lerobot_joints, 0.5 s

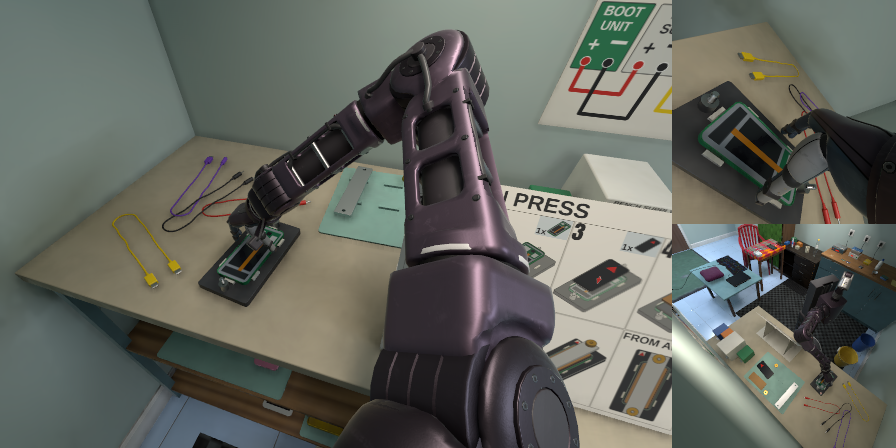R joints -50 123 19 112 44 -30 68, 497 -306 899, 4 -15 -99, 98 20 1, 77, tips 12 -7 104, 20 82 106, 5 85 106, -8 33 54, -19 33 48. Torso joints 637. Base. Head -53 44. Camera 100 -67 1364, 43 -57 -70, -80 -60 0
{"j1.pos": -50.5, "j2.pos": 122.5, "j3.pos": 19.4, "j4.pos": 112.5, "j5.pos": 44.5, "j6.pos": -29.6, "j7.pos": 67.9, "grip.pos": 96, "thumb_x.pos": 12.3, "thumb_y.pos": -6.5, "thumb_z.pos": 104.5, "index_x.pos": 20.0, "index_y.pos": 81.9, "index_z.pos": 106.5, "middle_x.pos": 5.5, "middle_y.pos": 85.1, "middle_z.pos": 105.7, "ring_x.pos": -8.2, "ring_y.pos": 33.1, "ring_z.pos": 53.7, "little_x.pos": -18.5, "little_y.pos": 33.3, "little_z.pos": 48.5, "t1.pos": 636.7, "forward.pos": 0.0, "left.pos": 0.0, "turn_left.pos": 0.0, "pan.pos": -52.8, "tilt.pos": 44.0}

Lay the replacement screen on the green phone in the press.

{"j1.pos": -40.2, "j2.pos": 128.2, "j3.pos": -1.8, "j4.pos": 97.0, "j5.pos": 74.6, "j6.pos": -17.3, "j7.pos": 52.8, "grip.pos": 96, "thumb_x.pos": 12.6, "thumb_y.pos": -6.1, "thumb_z.pos": 104.9, "index_x.pos": 20.2, "index_y.pos": 85.3, "index_z.pos": 105.2, "middle_x.pos": 5.4, "middle_y.pos": 84.6, "middle_z.pos": 105.7, "ring_x.pos": -8.2, "ring_y.pos": 34.1, "ring_z.pos": 55.7, "little_x.pos": -17.4, "little_y.pos": 33.3, "little_z.pos": 49.6, "t1.pos": 637.1, "forward.pos": 0.0, "left.pos": 0.0, "turn_left.pos": 0.0, "pan.pos": -52.8, "tilt.pos": 44.0}
